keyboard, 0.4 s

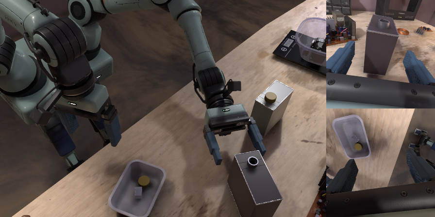R -140 555 431, 10 99 -4, -92 11 38, 94. L 180 643 438, 22 11 -97, -98 0 -22, 94. Camera 724, 1 74 67, 100 -1 0

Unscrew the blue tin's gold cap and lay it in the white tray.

L> a34 r44 w62
